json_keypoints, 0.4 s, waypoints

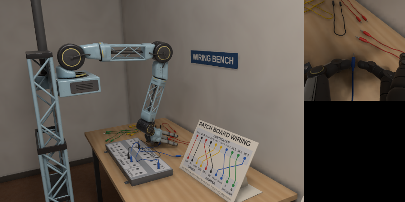R 611 136 21, 56 48 -68, 73 -67 14, 16, tips 0 -21 158, 30 125 157, 0 19 160, -30 124 157. Base. Camera -149 -1488 765, 39 89 -24, 91 -41 -5
{"arm": {"points": [543.3, 79.0, 101.7, 597.5, 148.1, 18.0, 624.0, 123.9, 23.0], "thumb": [0.0, -20.9, 157.6], "index": [30.3, 124.6, 156.8], "middle": [0.0, 18.6, 159.9], "ring": [-30.3, 124.3, 157.0]}, "base": [0.0, 0.0, 0.000]}

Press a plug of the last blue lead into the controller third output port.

{"arm": {"points": [542.9, 79.1, 92.2, 597.2, 148.2, 8.4, 623.7, 124.0, 13.5], "thumb": [0.0, -21.4, 157.7], "index": [30.3, 123.9, 156.9], "middle": [0.0, 18.5, 160.0], "ring": [-30.3, 124.6, 156.8]}}
